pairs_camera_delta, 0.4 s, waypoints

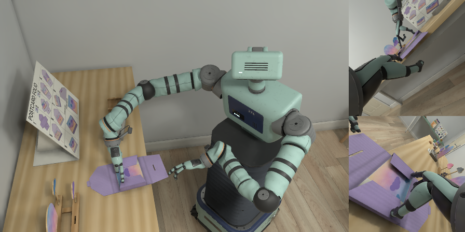R -230 221 1373, -4 69 73, 21 72 -67, 67, tips 14 -7 103, 20 109 93, 5 37 62. L 34 261 1420, -42 76 50, 84 13 52, 37, tips 58 -39 90, 17 -107 92, 3 -71 105. Base. Camera 1911, 3 -74 -67

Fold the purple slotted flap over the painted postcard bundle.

R: position x=-1 y=+2 z=+2 rotation rx=-0.6 ry=+0.1 rz=-0.2 grip=+2 thumb thumb_x=+0 thumb_y=+2 thumb_z=+1 index index_x=+3 index_y=+10 index_z=-10 middle middle_x=+0 middle_y=+0 middle_z=+0 | L: position x=+0 y=+0 z=+0 grip=-15 thumb thumb_x=-6 thumb_y=-45 thumb_z=-26 index index_x=+6 index_y=-11 index_z=-8 middle middle_x=+1 middle_y=-50 middle_z=-12 | base forward=+0 left=+0 turn_left=+0.0
